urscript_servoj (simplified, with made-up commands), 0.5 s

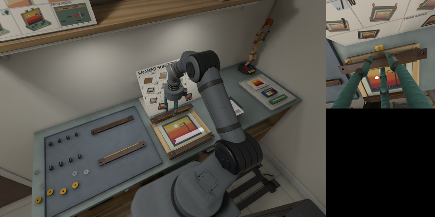R joints 78 -75 53 84 -13 50 132, 528 -175 74, 0 0 -100, 52 -86 0, 48. Torso joints 752. Base. Head -26 50. Camera 8 136 821, 58 -28 -77, -43 -90 0
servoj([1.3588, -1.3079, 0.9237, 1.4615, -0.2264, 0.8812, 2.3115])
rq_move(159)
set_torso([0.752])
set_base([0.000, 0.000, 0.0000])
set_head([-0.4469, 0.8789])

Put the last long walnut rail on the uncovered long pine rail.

servoj([1.3425, -1.2926, 0.9721, 1.4380, -0.2198, 0.8489, 2.3168])
rq_move(178)
set_base([0.000, 0.000, -0.0001])
set_head([-0.4455, 0.8790])
